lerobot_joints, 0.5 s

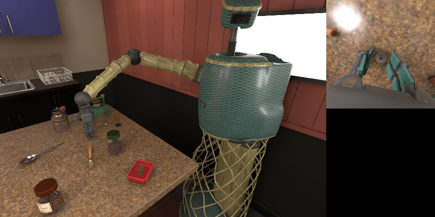R joints 107 32 52 81 111 65 26, 876 -222 33, 0 1 -100, 23 -97 0, 46. Torso joints 807. Base. Camera 730 838 637, -29 -86 -41, -95 32 0
{"j1.pos": 107.3, "j2.pos": 32.3, "j3.pos": 51.8, "j4.pos": 81.0, "j5.pos": 110.8, "j6.pos": 64.8, "j7.pos": 25.9, "grip.pos": 41, "t1.pos": 806.6, "forward.pos": 0.0, "left.pos": 0.0, "turn_left.pos": 0.0}

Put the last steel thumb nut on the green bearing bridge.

{"j1.pos": 107.1, "j2.pos": 32.1, "j3.pos": 51.5, "j4.pos": 81.1, "j5.pos": 110.2, "j6.pos": 64.3, "j7.pos": 26.3, "grip.pos": 6, "t1.pos": 806.6, "forward.pos": 0.0, "left.pos": 0.0, "turn_left.pos": 0.0}
